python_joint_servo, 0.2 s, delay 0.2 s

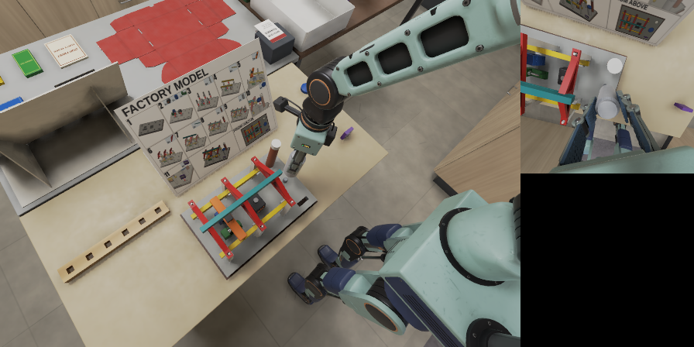R joints -30 29 -18 123 17 31 -31, 412 103 161, -1 0 -100, 52 -85 0, 42. Torso joints 455. Base. Camera 283 408 741, 24 -32 -92, -63 -77 10
arm.servo_j([-0.528, 0.513, -0.306, 2.144, 0.293, 0.537, -0.549])
arm.gripper.move(0.042)
torso.move(0.455)
base.move(0.000, 0.000, 0.000)

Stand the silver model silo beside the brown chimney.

arm.servo_j([-0.490, 0.608, -0.250, 2.151, 0.350, 0.430, -0.665])
arm.gripper.move(0.033)
